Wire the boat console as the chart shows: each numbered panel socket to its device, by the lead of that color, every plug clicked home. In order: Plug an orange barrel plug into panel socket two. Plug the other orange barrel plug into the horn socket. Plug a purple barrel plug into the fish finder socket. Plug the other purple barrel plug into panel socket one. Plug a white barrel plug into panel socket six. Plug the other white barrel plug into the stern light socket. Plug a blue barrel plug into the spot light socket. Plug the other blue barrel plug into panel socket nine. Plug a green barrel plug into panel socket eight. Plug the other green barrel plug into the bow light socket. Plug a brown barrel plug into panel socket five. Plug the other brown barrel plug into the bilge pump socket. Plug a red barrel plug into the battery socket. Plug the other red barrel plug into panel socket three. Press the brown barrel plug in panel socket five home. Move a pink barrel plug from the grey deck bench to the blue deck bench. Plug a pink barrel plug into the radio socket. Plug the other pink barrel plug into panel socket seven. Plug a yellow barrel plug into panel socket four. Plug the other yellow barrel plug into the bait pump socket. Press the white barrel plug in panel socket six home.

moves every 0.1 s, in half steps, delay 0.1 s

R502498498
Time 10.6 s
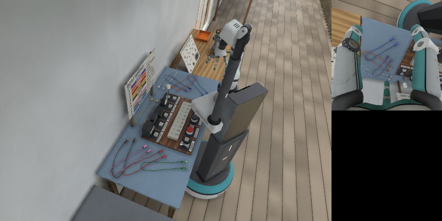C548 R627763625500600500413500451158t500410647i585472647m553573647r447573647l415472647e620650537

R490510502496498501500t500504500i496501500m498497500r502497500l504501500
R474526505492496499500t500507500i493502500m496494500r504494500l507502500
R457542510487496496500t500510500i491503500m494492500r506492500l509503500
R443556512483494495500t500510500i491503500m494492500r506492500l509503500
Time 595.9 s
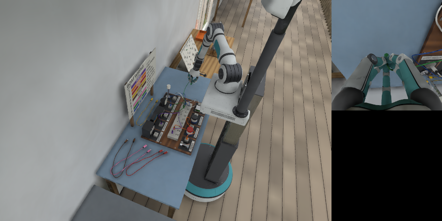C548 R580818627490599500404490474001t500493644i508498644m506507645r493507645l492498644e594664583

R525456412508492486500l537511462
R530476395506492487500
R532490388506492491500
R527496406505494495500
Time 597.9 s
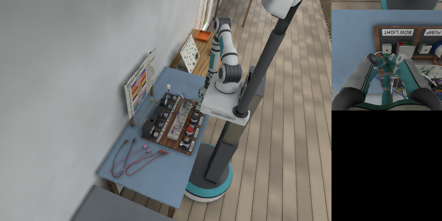C548 R597821571489599503404490475001t500493644i508498644m506507645r494507645l491498645e603658581

hold
hold
R500500500
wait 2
R500506498
R497514496
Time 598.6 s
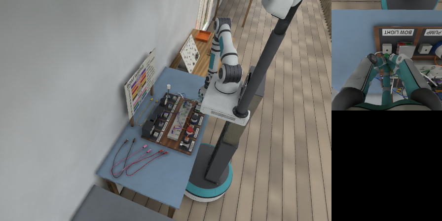C548 R597821571489599503404490475001t500493644i508498644m506507645r494507645l491498645e603658582

R497516494
R497516496
R498512498
R498510498
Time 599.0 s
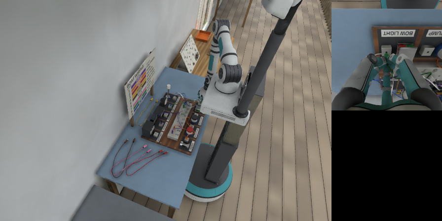C548 R596825571489599503404490475001t500493644i508498644m506507645r494507645l491498645e602661583

R498508500
R498506500
R498508500
R499510504
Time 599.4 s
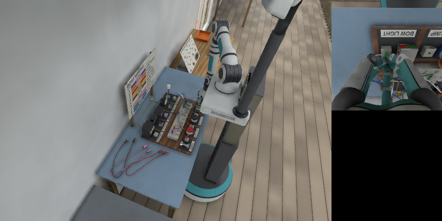C548 R596827571489599503404490475001t500493644i508498644m505507645r494507645l491498645e601664583

R499514504
R499520504
R499520504502502502500
R499516504
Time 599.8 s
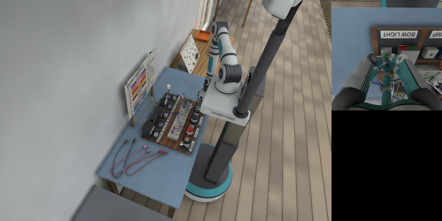C548 R596829571489599503404490475001t500493643i509498644m506507645r494507645l491498644e601666584

R498516502
R498514502
R498506502
R498496502
R498494502
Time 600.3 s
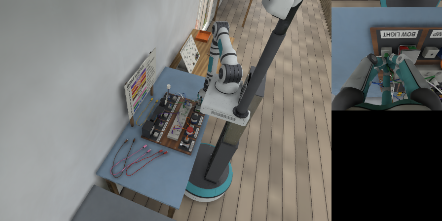C548 R596829571488599503404489476001t500493643i509498644m506507645r494507645l492498644e602666584

hold
hold
R500502502
R500506500t500525479i464511464r523469463l536511463
Rt500517486i473508476m483476475r518477475l528508475
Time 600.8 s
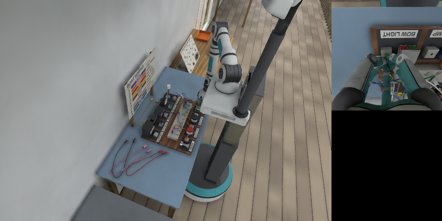C548 R596828571488599503404489476001t500493643i508498644m505507645r494507645l491498644e602666584

R500502500t500500497i493501493m495494493r505494493l507501493
R500500500t500487502i510496501m506508501r495508501l490496501
R500498500t500485504i513495503m508511503r493511503l487496503
R500494500t500486504i514495504m508512503r493513503l486496504
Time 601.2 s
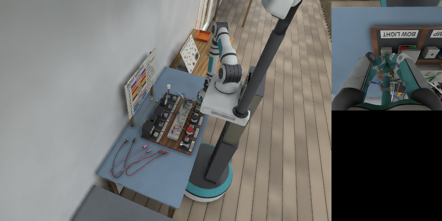C548 R596829571488599503404489476005t500489643i510497643m507508644r493507643l490496643e602666584

R500492498t500495502i507498502m504506502r496506502l494498502
R502490498i501500500m501501500r499502500
R502488498t500502500i499501500m499499500l501500500
R500482498r501499500
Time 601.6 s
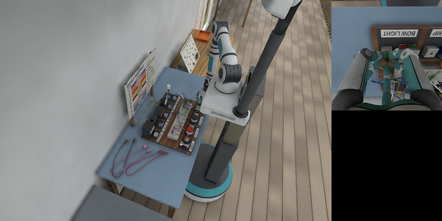C548 R596827571488599504404489476029t500477647i521493646m513518647r487518646l479493647e602664584

R500474498i499500500
R500464498
R498454498500498500500t500498500i501499500m501501500r499501500l499500500
R483438495502490500500t500495500i505498500m503504500r497504500l495499500
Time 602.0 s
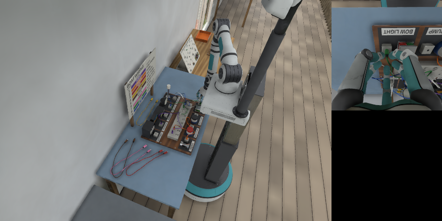C548 R596822571488599504404489476027t500479647i521493646m513517647r487517647l479493647e602659582

R465428488504478497500t500493500i507498500m504506500r496506500l493498500
R449434475503466495500
R436446461499456494500r498503500
R432460451497450492500
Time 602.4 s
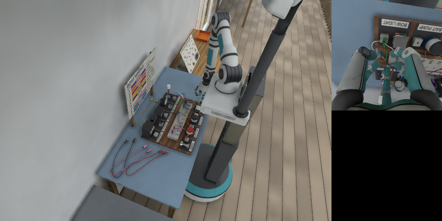C548 R587806567490599503410493457040t500472647i527491646m516523647r484523647l473491647e589641570

R434468449497448492500
R435474447497448494500
R437478446497448496500
R439482444497448496500
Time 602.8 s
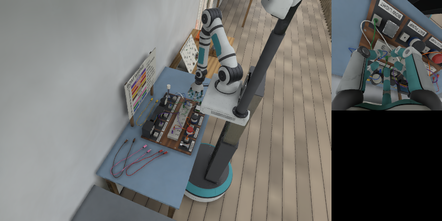C548 R574800557495600499430496429041t500471647i527491646m517523647r483523646l472491647e575636561

R441484444499448494500
R441488446499448494500
R446490449499452496500
R470496467500472498500
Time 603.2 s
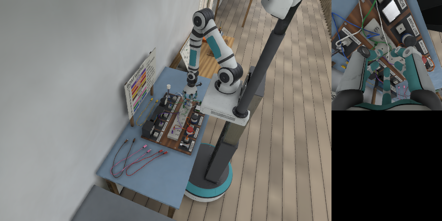C548 R558796544501600497468498405041t500471647i528491646m517523647r483523647l472491647e558631542

hold
hold
R506502501500500502500
R504500499
